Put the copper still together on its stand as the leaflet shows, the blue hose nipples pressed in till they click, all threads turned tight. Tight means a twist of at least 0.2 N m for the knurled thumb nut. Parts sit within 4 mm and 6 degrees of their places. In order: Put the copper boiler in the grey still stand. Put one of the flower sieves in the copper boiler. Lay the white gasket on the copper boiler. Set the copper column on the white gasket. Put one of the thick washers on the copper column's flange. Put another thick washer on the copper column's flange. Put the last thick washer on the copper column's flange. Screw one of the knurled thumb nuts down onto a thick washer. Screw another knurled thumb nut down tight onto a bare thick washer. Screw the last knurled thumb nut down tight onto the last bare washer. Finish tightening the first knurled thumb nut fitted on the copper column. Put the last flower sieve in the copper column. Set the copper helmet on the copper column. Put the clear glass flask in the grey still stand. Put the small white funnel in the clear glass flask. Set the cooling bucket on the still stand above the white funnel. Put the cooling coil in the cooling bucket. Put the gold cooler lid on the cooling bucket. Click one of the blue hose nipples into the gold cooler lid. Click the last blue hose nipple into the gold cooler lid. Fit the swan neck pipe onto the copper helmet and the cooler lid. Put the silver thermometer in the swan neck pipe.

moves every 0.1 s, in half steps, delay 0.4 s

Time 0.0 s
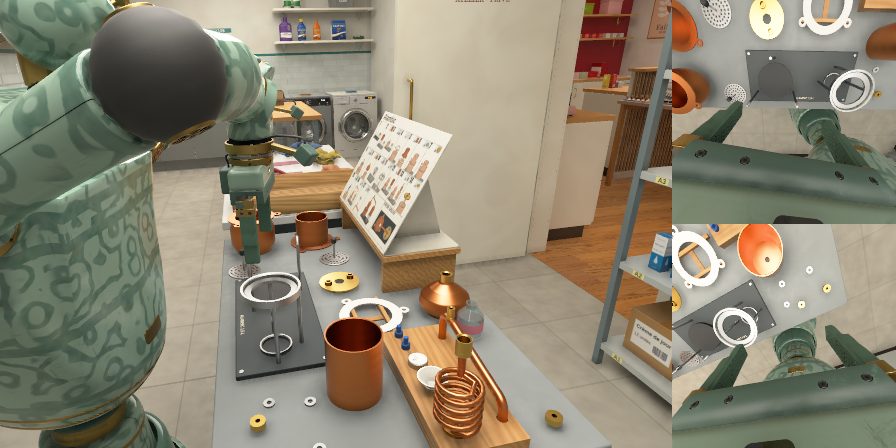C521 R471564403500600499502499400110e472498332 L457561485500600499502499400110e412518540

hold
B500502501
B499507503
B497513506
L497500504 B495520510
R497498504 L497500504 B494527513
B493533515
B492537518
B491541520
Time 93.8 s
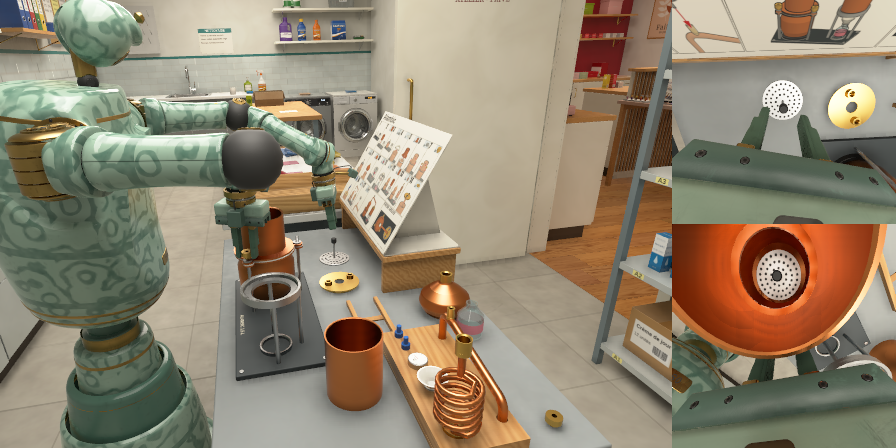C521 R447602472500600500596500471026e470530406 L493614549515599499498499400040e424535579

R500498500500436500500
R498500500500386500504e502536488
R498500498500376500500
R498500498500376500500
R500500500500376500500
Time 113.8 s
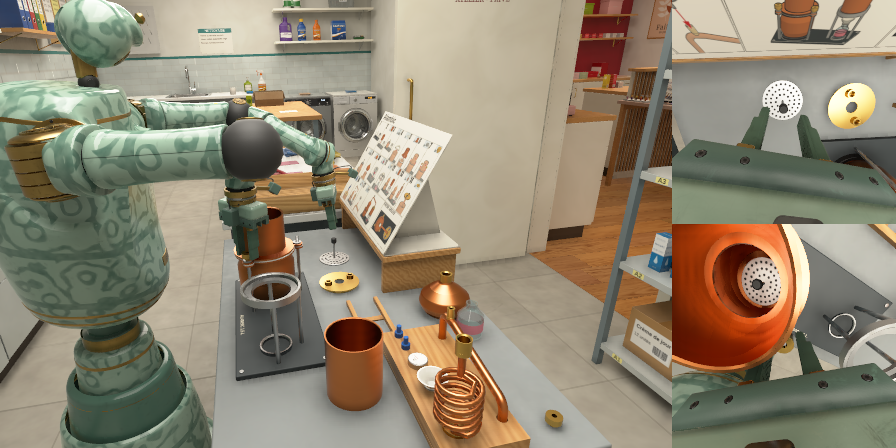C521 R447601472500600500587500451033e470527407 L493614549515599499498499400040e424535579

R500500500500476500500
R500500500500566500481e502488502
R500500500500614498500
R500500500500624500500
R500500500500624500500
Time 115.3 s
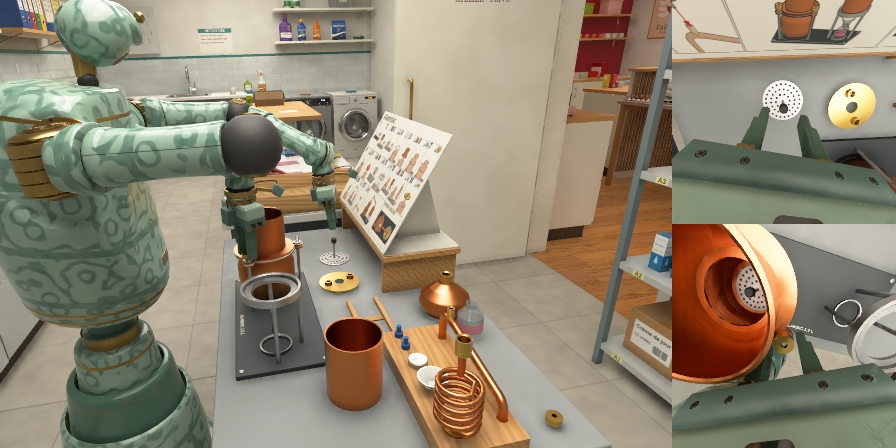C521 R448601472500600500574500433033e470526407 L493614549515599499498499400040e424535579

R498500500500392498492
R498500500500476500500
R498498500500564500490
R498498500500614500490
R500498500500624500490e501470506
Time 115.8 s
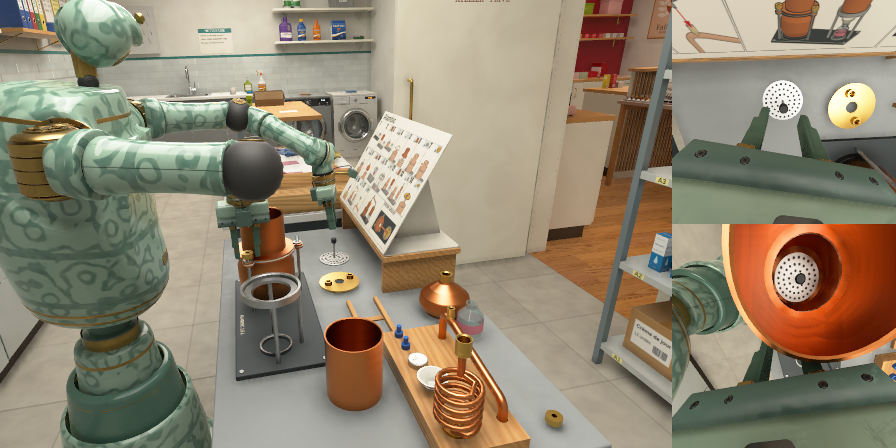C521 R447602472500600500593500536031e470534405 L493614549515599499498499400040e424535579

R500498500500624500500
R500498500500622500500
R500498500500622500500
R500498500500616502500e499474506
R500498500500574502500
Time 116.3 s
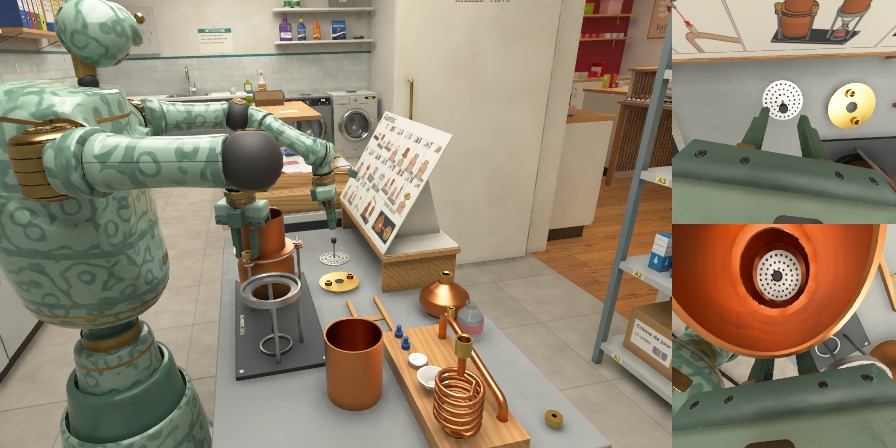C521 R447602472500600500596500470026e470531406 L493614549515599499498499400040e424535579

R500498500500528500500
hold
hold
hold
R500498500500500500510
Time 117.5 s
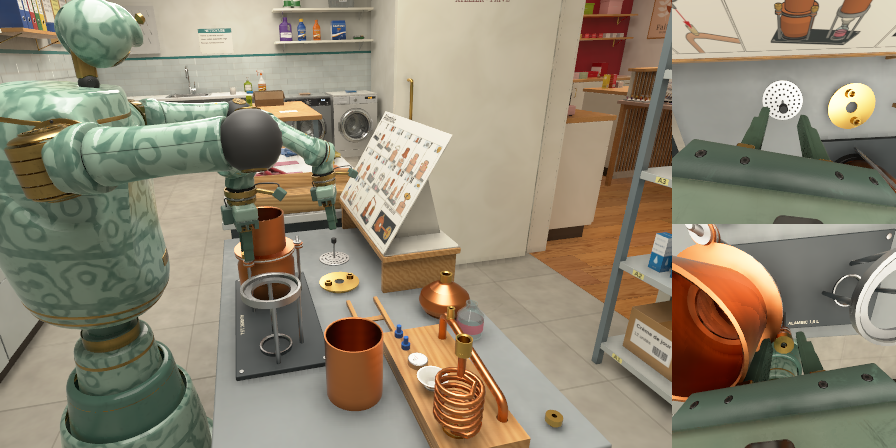C521 R448601472500600500537500407034e470524408 L493614549515599499498499400040e424535579

R500466498
R500466498
R500464500
R498464502
R498464500
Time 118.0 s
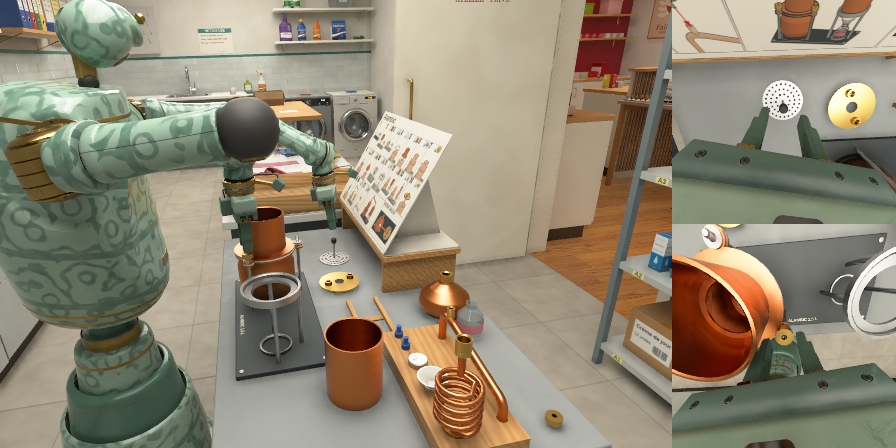C521 R447596472500600500538500407034e470520407 L493614549515599499498499400040e424535579

R500464498
R503458496500496500500
R508448491500492500500
R520450477500480500500
R537464460500464500500
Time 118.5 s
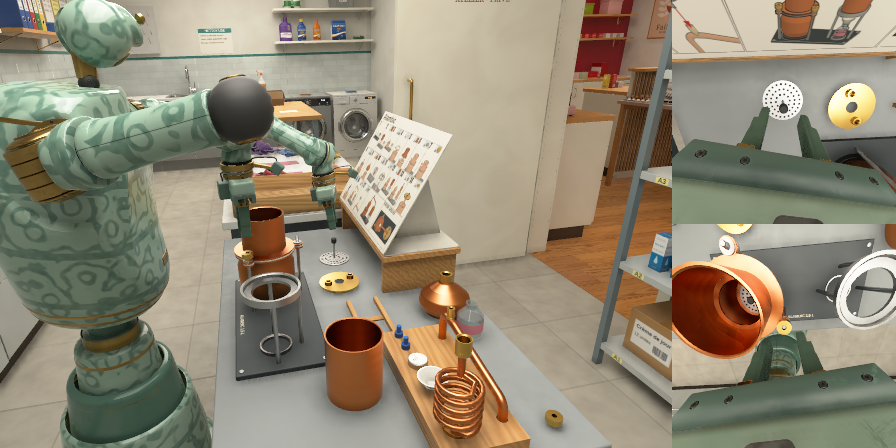C521 R447586472500600500538500407034e468513406 L493614549515599499498499400040e424535579

R551484442500448500500
R559502429498436500500
R560512421498432500500
R558514421500430500500
R555516418500428498503
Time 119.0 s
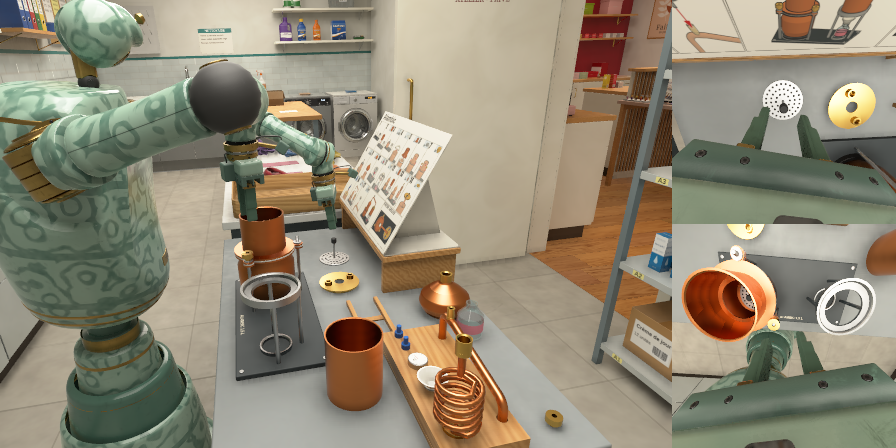C521 R453576466500600500555500416034e466508398 L493614549515599499498499400040e424535579

R549518417498430498500
R543522416498430498500
R539524415498430498500
R533526412498430498500
R529530412498430500500
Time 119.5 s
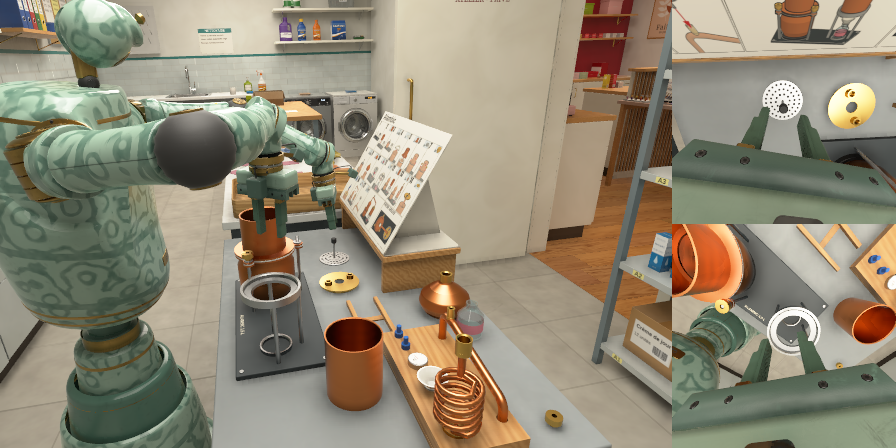C521 R468579446500600501593501465037e461520376 L493614549515599499498499400040e424535579

R524536411500428500504
R520544410500428500500
R514552409500430498500
R510558408498430498500
R506562408498430498500
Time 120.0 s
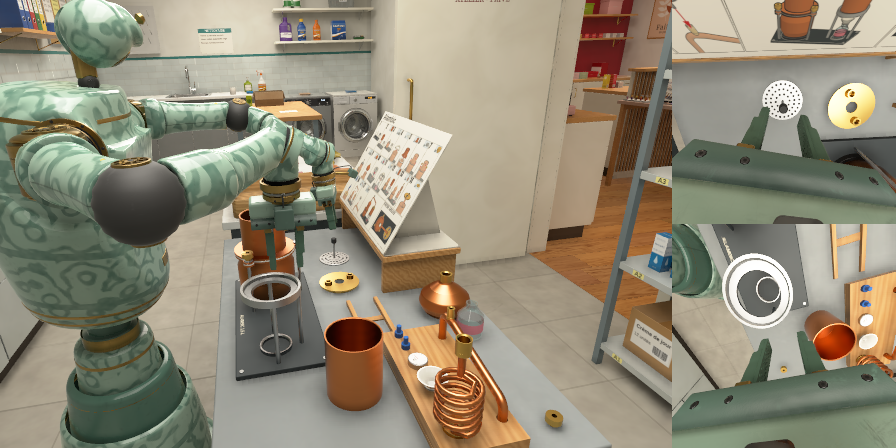C521 R477586423499600500596501527039e450530359 L493614549515599499498499400040e424535579

R502568409500430498500
R497572412500434498500
R493576413498436498500
R488576415498438500500
R484576414500440500500
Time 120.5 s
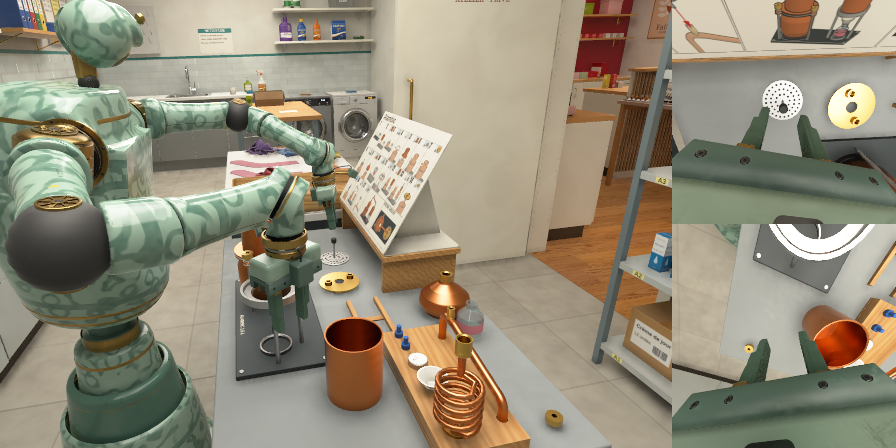C521 R480601399499600500562501579041e435537347 L493614549515599499498499400040e424535579

R482574418500442498500
R479572419500444498500
R481560432500452498500
R485546449500464500500
R491528470498478500500
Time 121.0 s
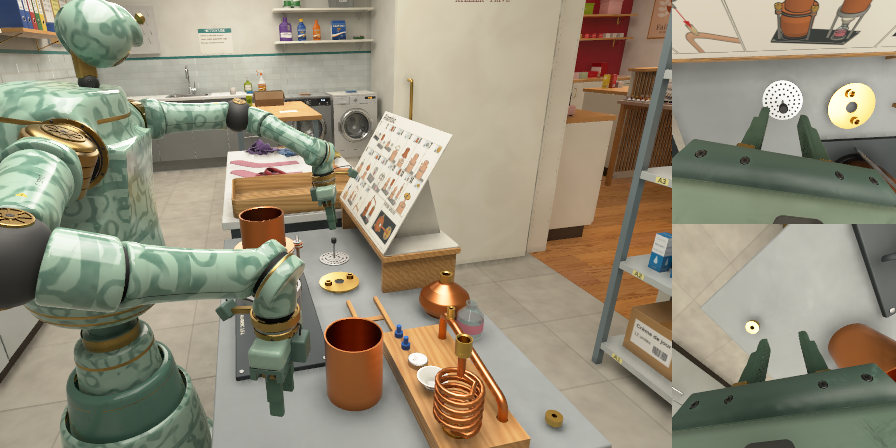C521 R477621377499600500511501599041e424538341 L493614549515599499498499400040e424535579

R494510489
R498500498500498498500
hold
R500500500500500500500
hold
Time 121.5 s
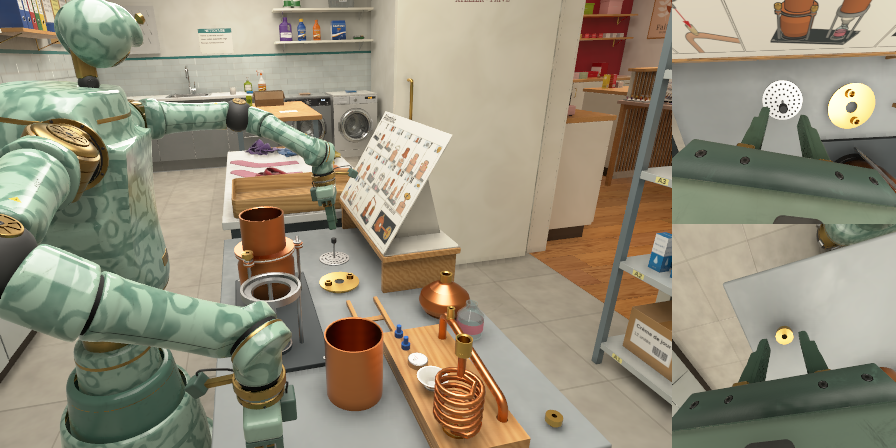C521 R474633364499600499478501598041e420538339 L493614549515599499498499400040e424535579

hold
hold
R500502502500504500500
R502508502500506500500
R502518502500506500500
R500526502500506500500
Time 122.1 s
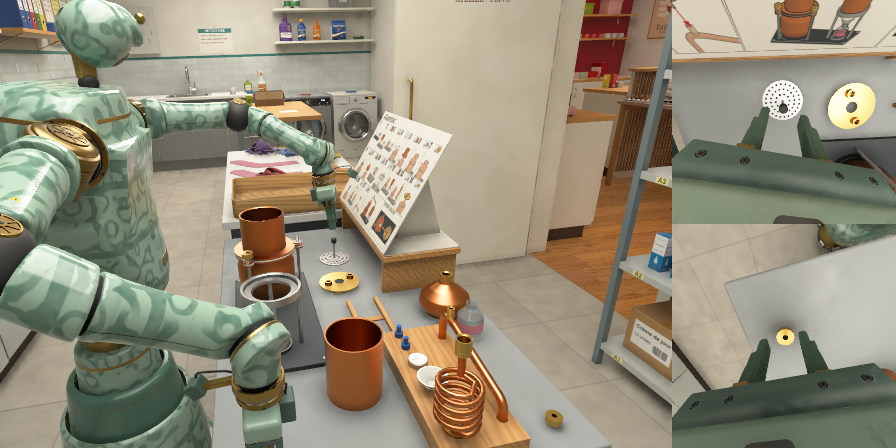C521 R474633363499600499478501597041e420538339 L493614549515599499498499400040e424535579

R500526502
R500520500
R500510500
R498504500
R498500500
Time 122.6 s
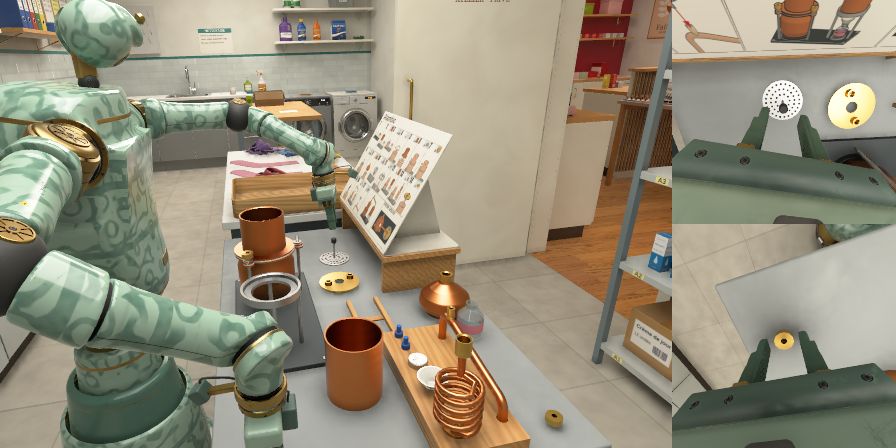C521 R474637364499600499482501598041e421540340 L493614549515599499498499400040e424535579

hold
R500498500500500500460
hold
hold
hold
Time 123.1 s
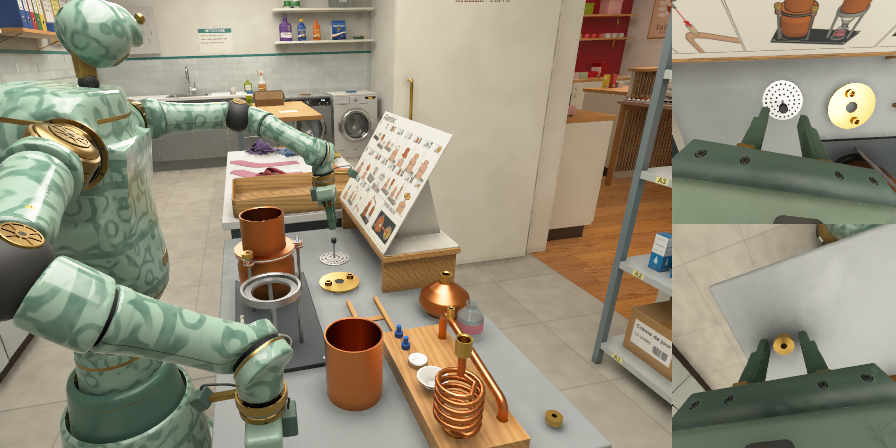C521 R474640364499600499482501598041e422541340 L493614549515599499498499400040e424535579

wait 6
R502480502
R505456509
R512432526
R519420544
R526416561
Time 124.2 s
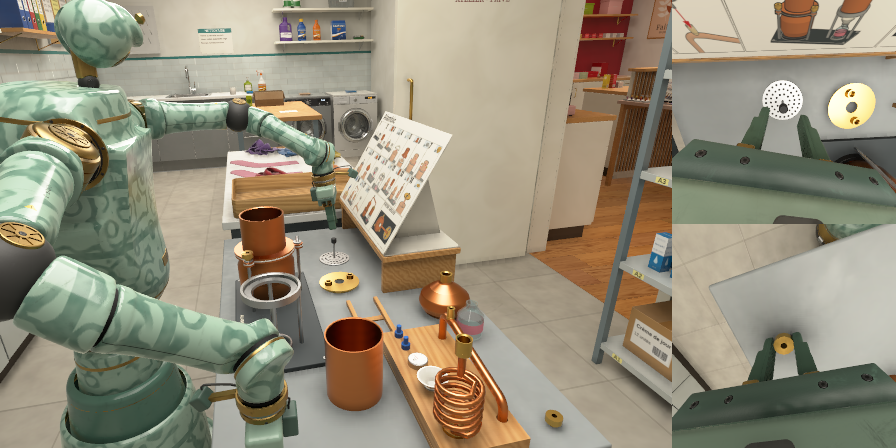C521 R474639364499600499482500598026e422541340 L493614549515599499498499400040e424535579

R530418574
R529422580500498500500
R529422580e545498522
R527422580
R524422583
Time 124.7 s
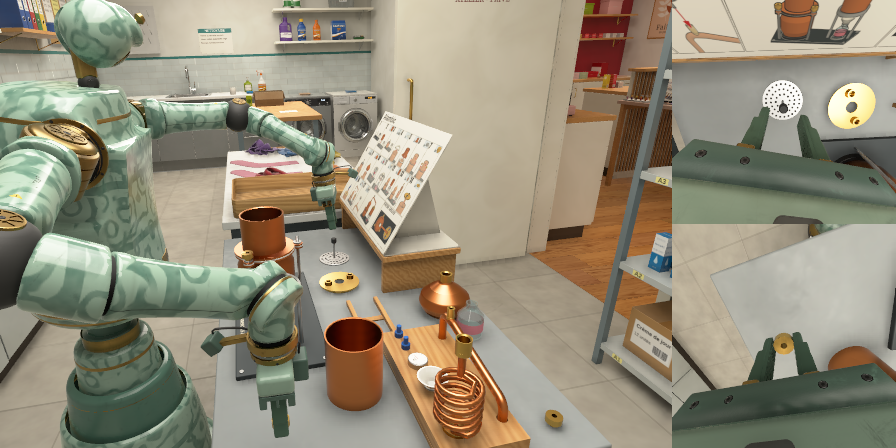C521 R479621374500600499482501598026e422538340 L493614549515599499498499400040e424535579

R520428587502498502500
R521434591
R519448599
R516464606500498500500
R510474609
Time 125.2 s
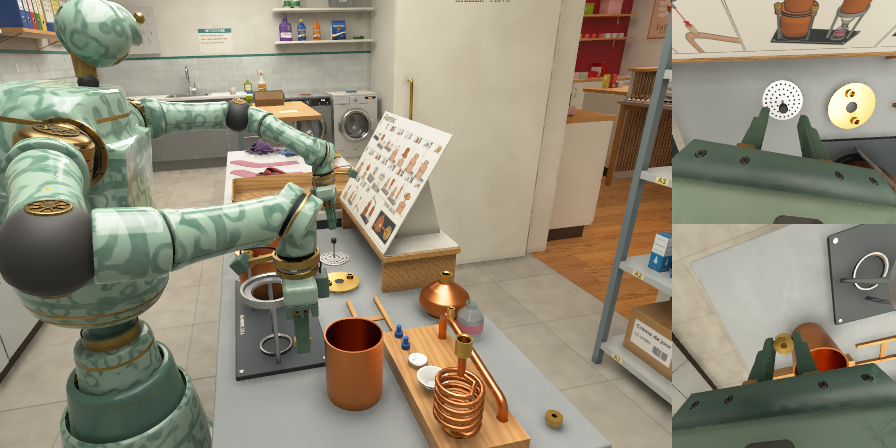C521 R486601395500600499482501598026e433538345 L493614549515599499498499400040e424535579

R505480612
R501484614
R499488613500498498500
R492492614
R486494613
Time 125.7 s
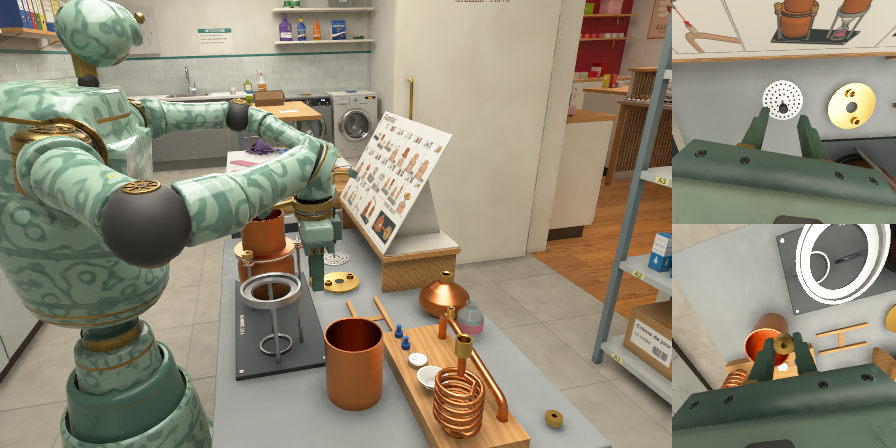C521 R490590422500600499480501598026e450537360 L493614549515599499498499400040e424535579

R479498612502498500500
R475500611
R471502609
R467504608502498498500
R461508607
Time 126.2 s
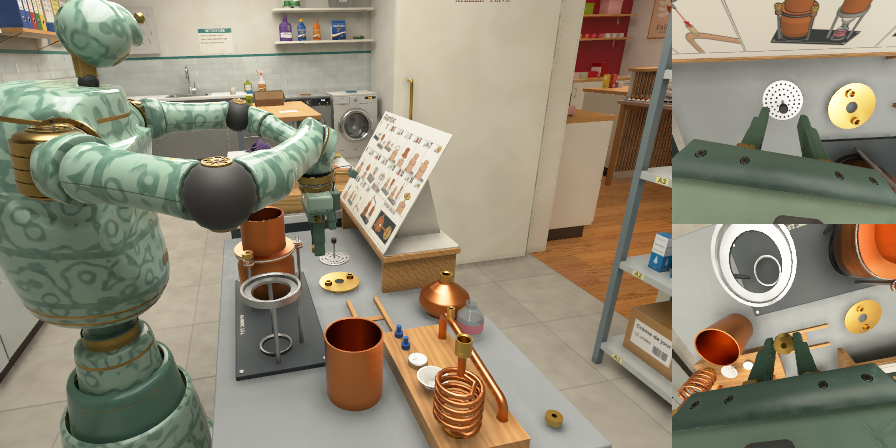C521 R489588452500600499479501598026e464536382 L493614549515599499498499400040e424535579

R457508606
R456508602
R458508592500498500500
R465508571
R473506548
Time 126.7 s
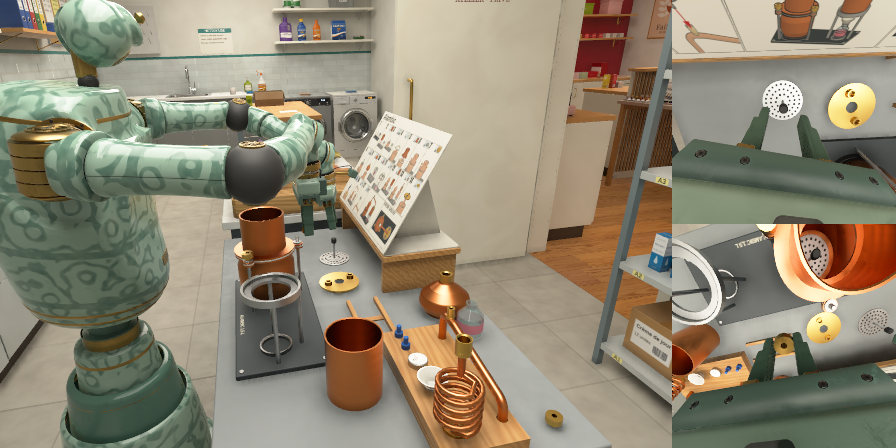C521 R481590480500600499478501597026e470536407 L493614549515599499498499400040e424535579

R486502524
hold
hold
hold
hold
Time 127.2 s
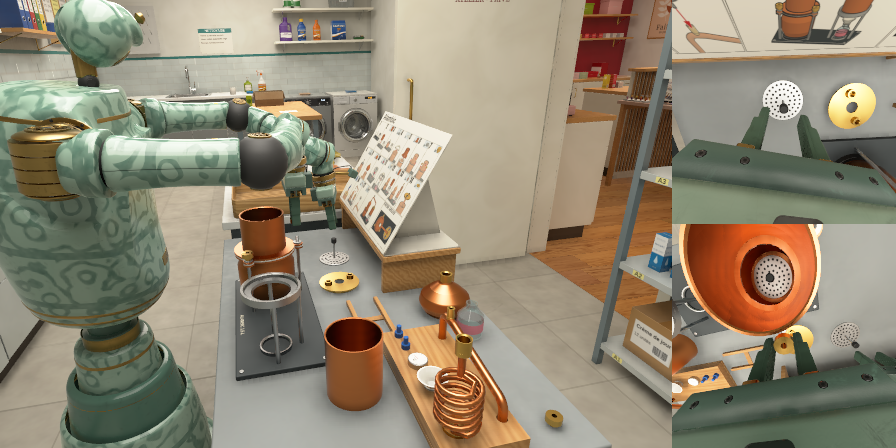C521 R473592499500600499477501597026e469536427 L493614549515599499498499400040e424535579

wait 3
R500496500 L498496500
Re506500499 Le501504506
Re509504497 Le502508511
Re511508498 Le502514513
Re511508498 Le502512513
Re513510498 L498496500e502516514
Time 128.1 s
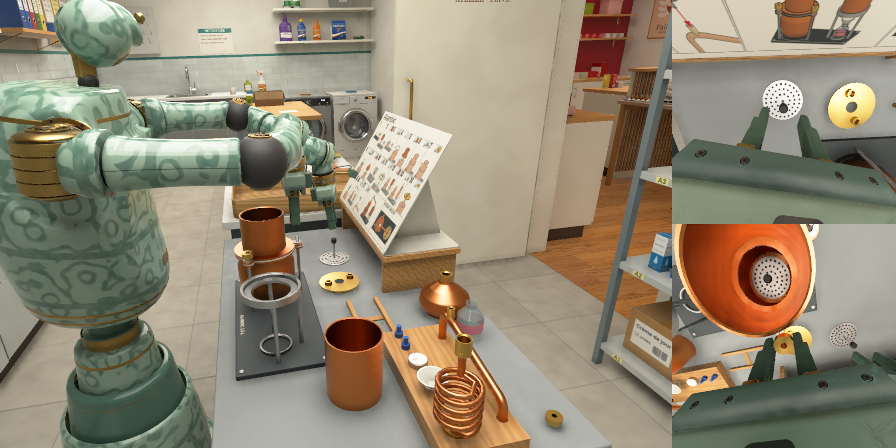C521 R473591499500600499477501597026e469536428 L493614549515599499498499400040e424535579

Re514510498 Le504516515
R498498500500500500500e514510498 Le504518515
Re514512500 Le504520515
Re512512500 Le504520513
Re512512502 L498500500e504518511
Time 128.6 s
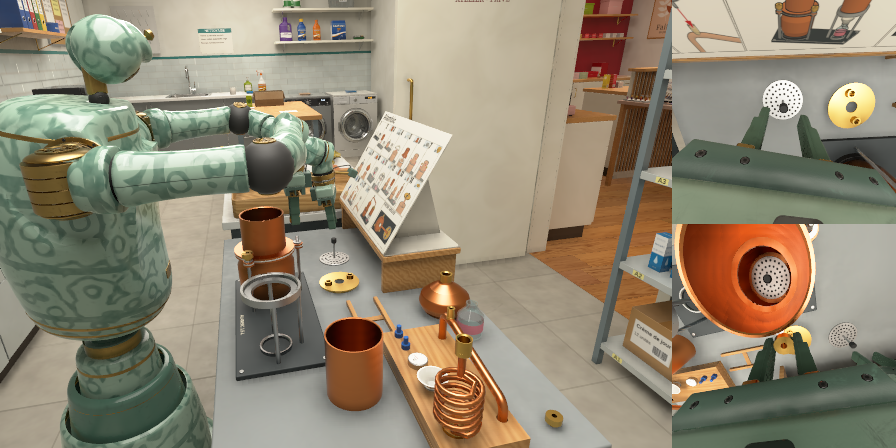C521 R473591499501600500477501597026e471538428 L493614549515599499498499400040e425538582

R500498500e510508502 Le505516509
Re508508501 Le505516509
R500500498e506506501 L500500500e503512507
Re504506501 Le503510505
R498500500
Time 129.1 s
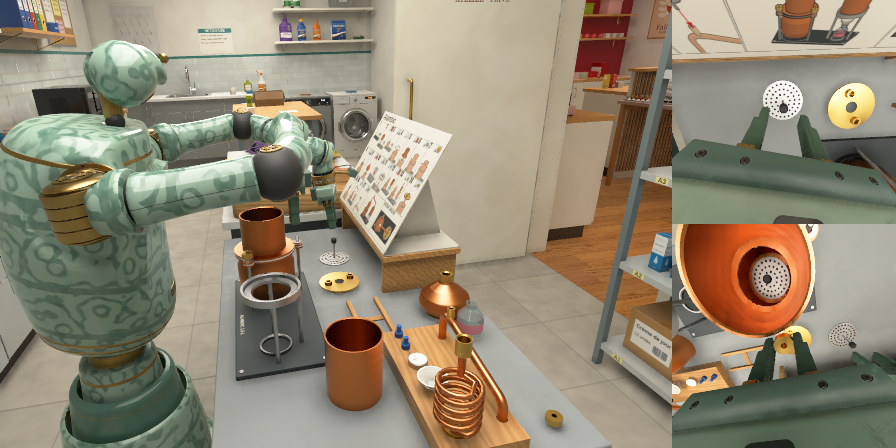C521 R472591499501600500477500597026e475541428 L493614549515599499497499400040e425543586

hold
hold
hold
hold
R501512492
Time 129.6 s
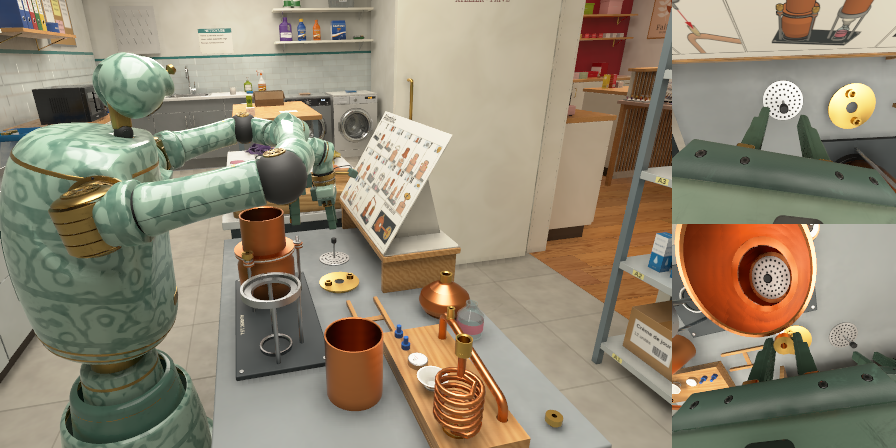C521 R473591499501600500477500597026e477543428 L493614549515599499498499400040e426546588

R502524486
R503526484
R502520488
R501516494
R498514498
R500514500
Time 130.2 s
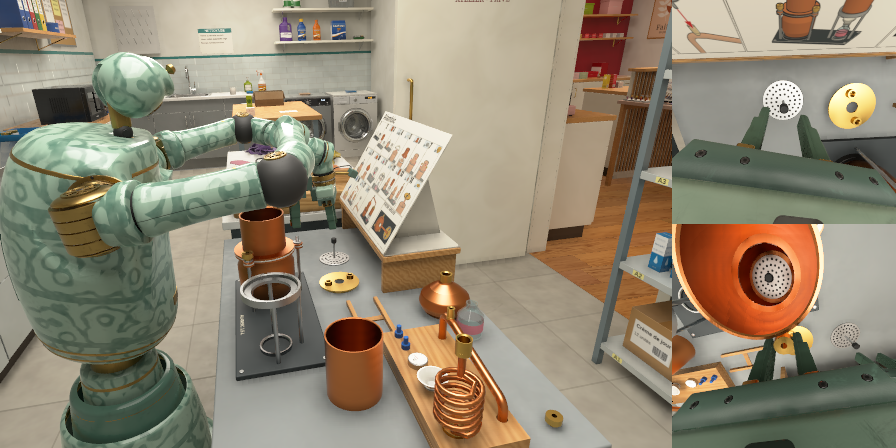C521 R473594498501600500477500597026e477545427 L493614549515599499497499400040e426546588

R500514500
R498514500
R498514500
R498510500
hold
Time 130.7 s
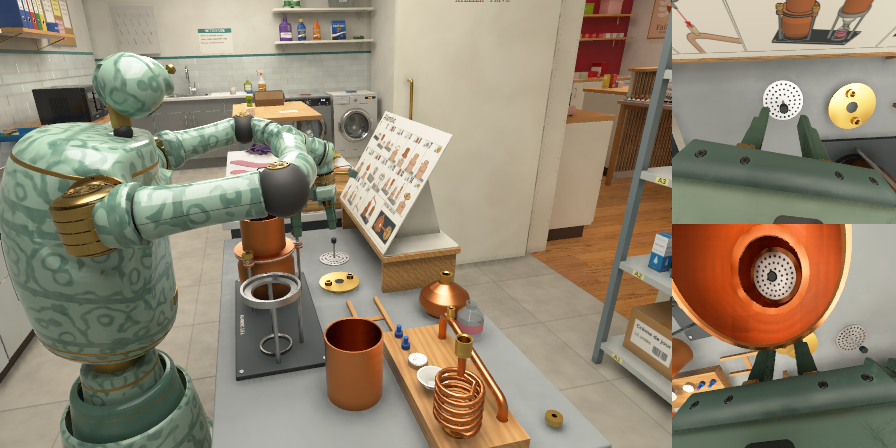C521 R474599496501600500477501597026e478548425 L493614549515599499497499400040e426546588

hold
hold
hold
R498504500500532500500
R498504500500566500500
R500504500500582500500
